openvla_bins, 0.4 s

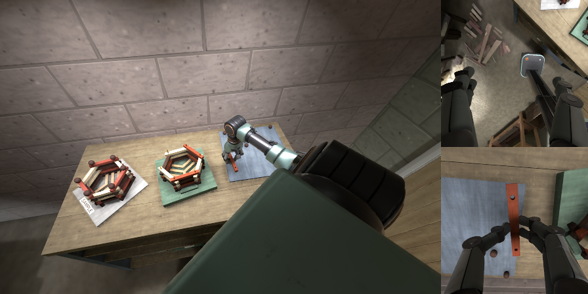R 60 65 877, 0 64 77, -96 22 -19, 9, tips 0 -13 144, 12 13 146, -12 13 146. L -481 227 125, 0 64 77, 71 -54 45, 126, tips 0 75 145, 12 -74 147, -12 -74 147. Base. Head -45 50. Camera 1683, 0 -64 -77

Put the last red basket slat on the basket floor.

59 95 81 127 147 153 0 128 128 128 128 128 128 128 128 128 128 128 128 128 128 128 255 128 128 128 128 128 128 128 128 128 128 128 128 128 128
